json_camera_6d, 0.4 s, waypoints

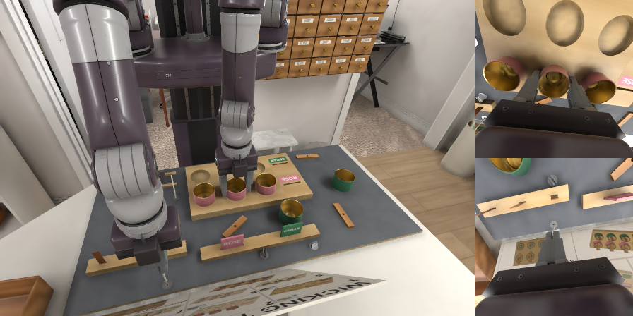R -139 191 438, -1 79 61, 97 -14 20, 2. L -4 79 648, -2 78 63, 97 -14 20, 54. Base. Camera 513, 1 -79 -62
{"right": {"position": [-0.139, 0.191, 0.438], "rotation": [-0.242, -0.599, 0.763, 0.970, -0.139, 0.198], "gripper": 0.002}, "left": {"position": [-0.004, 0.079, 0.648], "rotation": [-0.240, -0.611, 0.754, 0.971, -0.139, 0.197], "gripper": 0.054}, "base": [0.000, 0.000, 0.000]}

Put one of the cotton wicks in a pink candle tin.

{"right": {"position": [-0.140, 0.191, 0.438], "rotation": [-0.242, -0.599, 0.764, 0.970, -0.139, 0.198], "gripper": 0.000}, "left": {"position": [-0.004, 0.080, 0.648], "rotation": [-0.240, -0.612, 0.754, 0.971, -0.140, 0.196], "gripper": 0.069}, "base": [0.000, 0.000, 0.000]}
